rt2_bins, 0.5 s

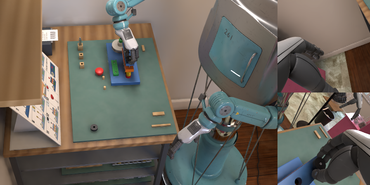R 321 -345 928, 1 4 -100, 7 100 4, 25, tips 15 26 125, 24 66 126, 6 66 125. L 390 124 921, 0 0 -100, -100 0 0, 96, tips 15 12 123, 21 -106 124, 4 -106 125. Base. Camera 1028 626 2105, -41 -51 -76, -83 55 8

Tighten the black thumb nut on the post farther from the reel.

0 128 128 128 128 128 126 241 130 146 122 127 118 125 128 119 124 128 128 128 128 128 128 0 128 128 128 128 128 128 128 128 128 128 128 128
